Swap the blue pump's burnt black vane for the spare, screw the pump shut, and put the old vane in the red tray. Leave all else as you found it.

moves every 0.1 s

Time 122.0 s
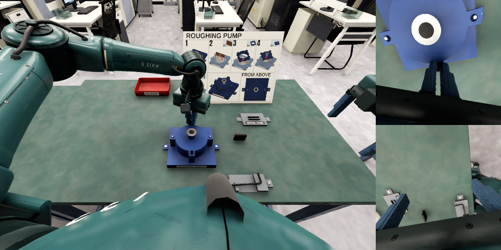C548 R596576313500600500500500400109e628519245 L500604349500600500415500553009e431531326 E510549

L499500501500559499500
L499500501500537500500
L500500501500515500500
hold
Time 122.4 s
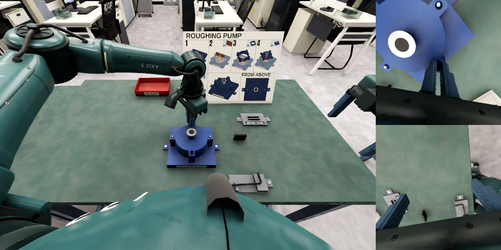C548 R596576313500600500500500400109e628519245 L500604349500600499447501585009e431533326 E510549

hold
L500500501501497500513
L500500501501490500500
L500500500500471500500e502494500
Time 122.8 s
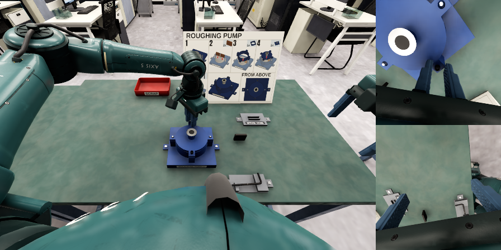C548 R596576313500600500500500400109e628519245 L500604349500600500439500579022e431533326 E510549

L500500499500452501500
L500499499500441501500
L500500500500439501500
L500500500500439500500
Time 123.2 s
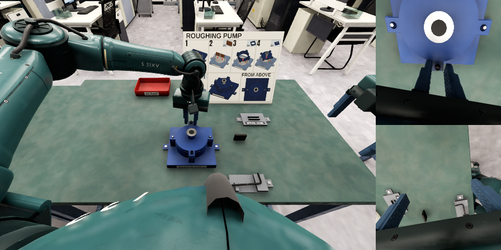C548 R596576313500600500500500400109e628519245 L500604349500600500400500508022e431531326 E510549

L500500500500438500500
L500500500500439500500e502495500
L500500500500439501500
L500500500500439501500
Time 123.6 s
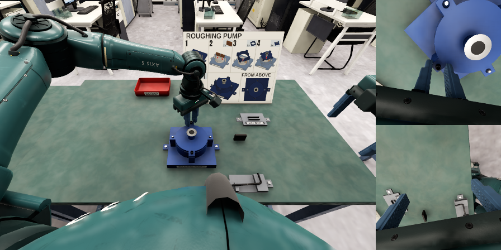C548 R596576313500600500500500400109e628519245 L500604349500600500429500429022e432529326 E510549

L500500500500438501500
L500500500500438500500e503494500
L500500500500439500500
L500499500500440501500
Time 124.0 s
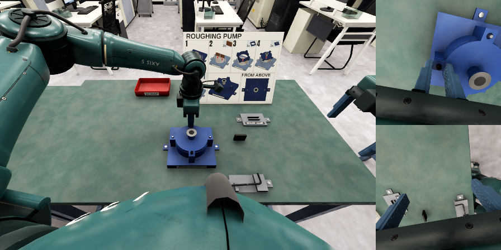C548 R596576313500600500500500400109e628519245 L500605349500600500509500400022e432527325 E510549

L500500500500439501500
L500500500500439501500
L500500500500439500500e503492499
L500500500500439501500
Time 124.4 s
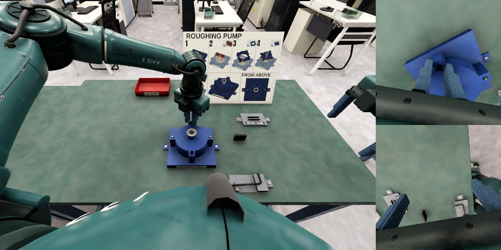C548 R596576313500600500500500400109e628519245 L500604349500600500582500443022e433525325 E510549

L500500500500439501500
L500500500500439501500
L500500500500439501500
L500500499500439501500
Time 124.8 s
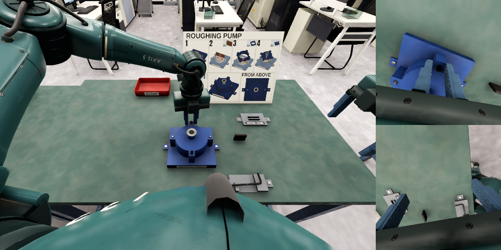C548 R596576313500600500500500400109e628519245 L500604349500600500596500526022e435522325 E510549

L500499500500440501500
L500499500500439501500e505489498
L500500500500439501500
L500500500500439501500
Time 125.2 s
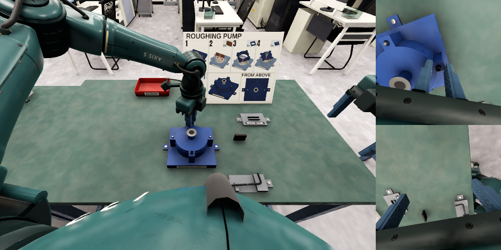C548 R596576313500600500500500400109e628519245 L500604349500600500542500591022e436518324 E510549

L500500500500442501478
L500500500500462500500
L500500500500484500500
hold
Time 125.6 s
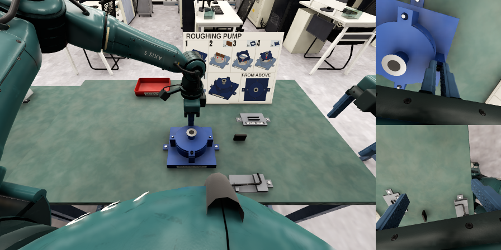C548 R596576313500600500501500400109e628519245 L500604349500600500498500600009e438516324 E510549

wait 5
L500501501
hold
R500500500
hold
hold
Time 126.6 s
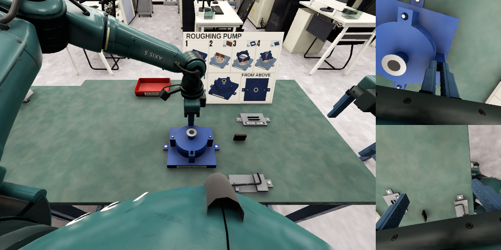C548 R596576313500600500500500400109e628519245 L500604349500600500497500600009e438516324 E510549

L500501501500524500500
L500501501500549500500
L500501501500561499500
L500501500500562499500e495507501
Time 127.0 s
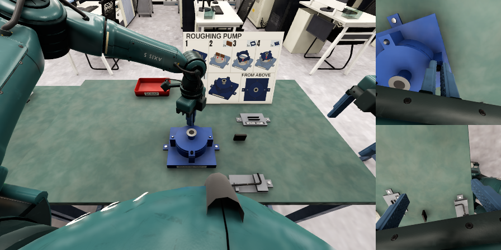C548 R596576313500600500500500400109e628519245 L500604349500600499559500581009e436519324 E510549

L500501500500562499500
L500501500500563499500
L500501500500561499500
L499501500500562499500
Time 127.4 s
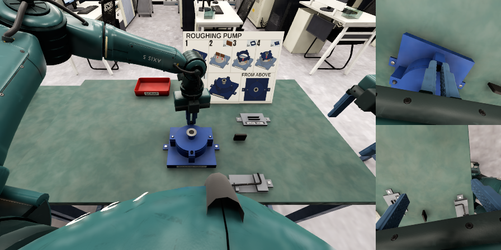C548 R596576313500600500500500400109e628519245 L500604349500600500600500505009e435522325 E510549

L499501500500562499500e497506501
L499501500500561499500
L499501500500561500500
L499501500500561500500
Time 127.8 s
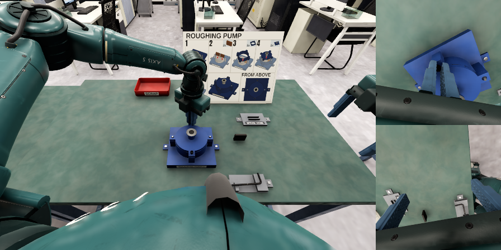C548 R596576313500600500500500400109e628519245 L500604349500600500568500426009e433525325 E510549

L498501500500561499500
L498501500500562499500e496503500
L498501500500562500500
L498501500500563500500
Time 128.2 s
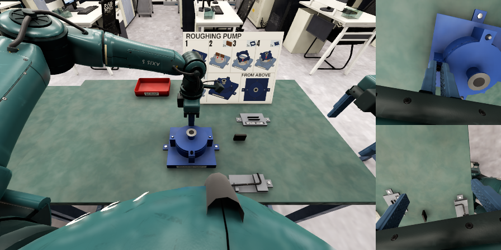C548 R596576313500600500501500400109e628519245 L500605349500600500486500401009e432527325 E510549

L498501501500562500500
L498501501500561500500
L498501501500561500500
L498501501500562499500e499501500
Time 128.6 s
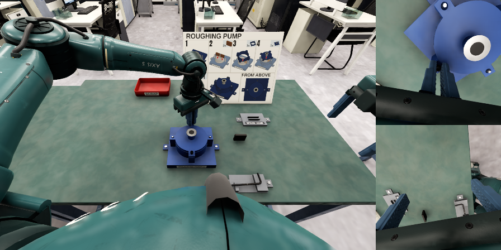C548 R596576313500600500500500400109e628519245 L500605349500600500414500448009e432530326 E510549

L498501502500561499500
L499501502501561499500
L499501502501561500500
L499501502501562500500
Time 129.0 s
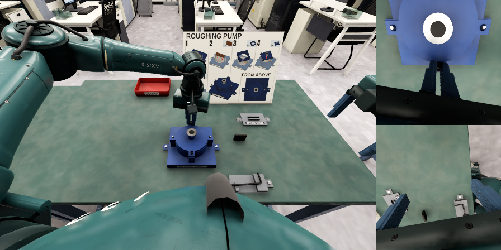C548 R596576313500600500500500400109e628519245 L500604349500600500406500533009e431531326 E510549

L499501502500561499500
L500501502500557499500e500500500
L500501502500537500500
L500501501501515500500
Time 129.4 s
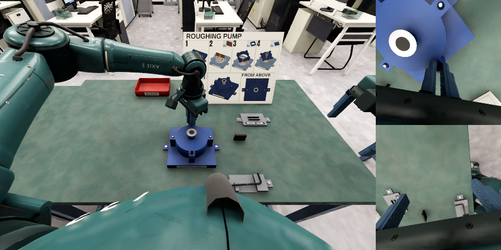C548 R596576313500600500500500400109e628519245 L500605349500600499446500584009e431532326 E510549

hold
hold
L500501501500496500513
L500501501500490500500
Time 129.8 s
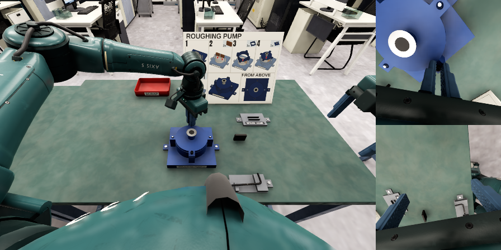C548 R596576313500600500500500400109e628519245 L500605349500600500443500582015e431532326 E510549

L500501501500471500500
L500500500500452501500
L500500500500442501500
L500500500500439501500
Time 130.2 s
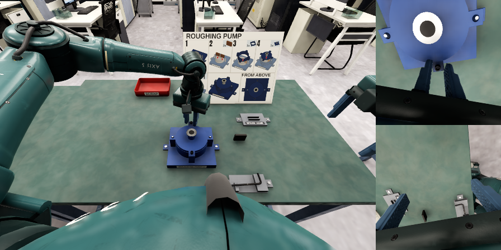C548 R596576313500600500500500400109e628519245 L500605349500600500405500530022e431531326 E510549

L500500500500439501500
L500500500500438501500e502496500
L500500500500440500500
L500500500500439500500
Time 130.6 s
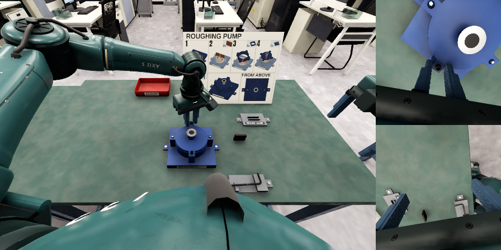C548 R596576313500600500500500400109e628519245 L500605349500600500416500446022e432530326 E510549

L500500501500439501500e501493499
L500500501500438501500
L500500500500439501500
L500500500500440501500
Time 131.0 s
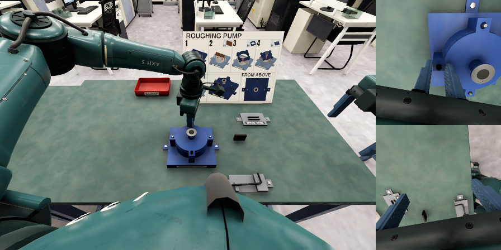C548 R596576313500600500500500400109e628519245 L500605349500600500477500403022e432528325 E510549

L500500500500439501500
L500500500500439501500
L500500499500439501500e502492499
L500500500500439501500
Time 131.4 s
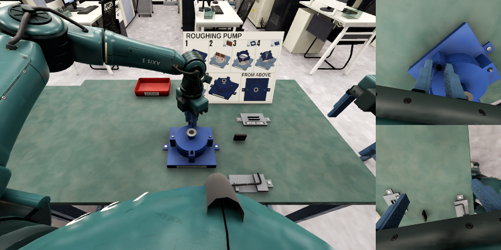C548 R596576313500600500500500400109e628519245 L500605349500600499560500420022e433526325 E510549

L500500500501440501500
L500500500500439501500
L500500500500438501500
L500500500500439501500
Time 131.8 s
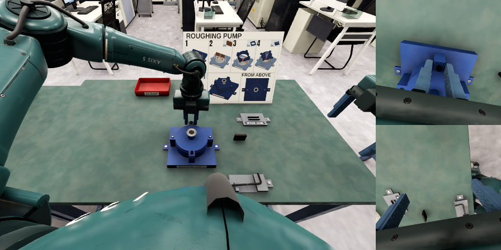C548 R596576313500600500500500400109e628519245 L500605349500600500600500505022e434524325 E510549

L500500500500439501500e504489498
L500500500500440501500
L500500500500439501500
L500500500500439501500
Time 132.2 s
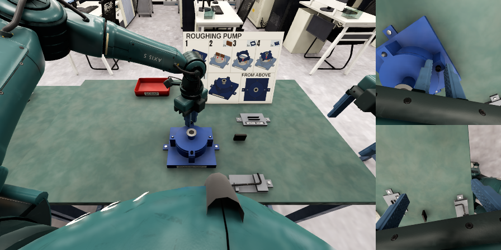C548 R596576313500600500500500400109e628519245 L500605349500600500561500580022e436520324 E510549

L500500500500440501500
L500500500501443501478
L500500500500462500500
L500500500500484500500
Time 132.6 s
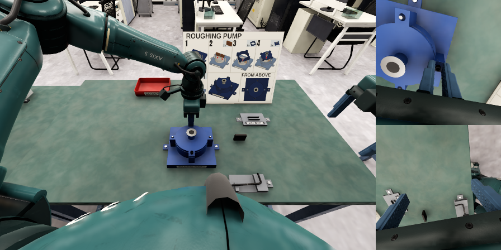C548 R596576313500600500500500400109e628519245 L500605349500600500499500600010e438517324 E510549

L500500500500496500500
L500500501
hold
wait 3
L500500501500525500500
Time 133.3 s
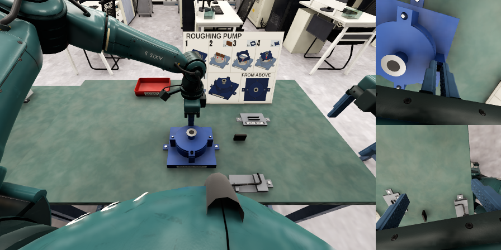C548 R596576313500600500500500400109e628519245 L500605349500600500497500600008e438517324 E510549

L500500501500549499500
L500500501500561499500
L500500500500562499500
L500500500500562499500e497506501
